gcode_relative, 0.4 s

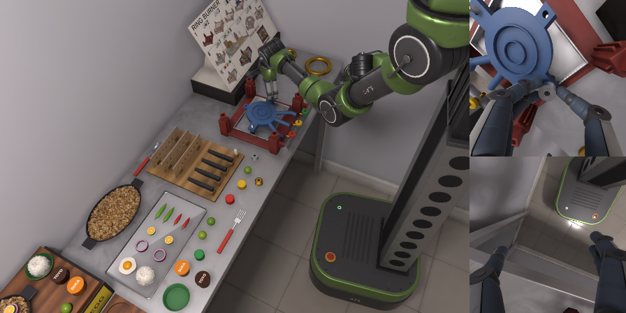R 215 -282 867, 1 0 -100, -35 94 -1, 126, tips 0 -74 145, 12 73 147, -12 73 146. L 504 -167 936, -7 13 -99, 50 -85 -15, 22, tips 0 22 146, 12 -16 147, -12 -18 147. Base. Camera 212 880 2011, 25 -54 -80, -95 -30 -9

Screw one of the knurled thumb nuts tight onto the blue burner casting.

T2 G91 G1 X-0.4 Y0.1 Z-0.5 A0.0 B0.0 C-44.4 S2.4
T2 M100 (thumb) 0.0 -19.7 -8.3
T2 M100 (index) 0.0 11.6 -5.7
T2 M100 (middle) 0.0 15.7 -6.1
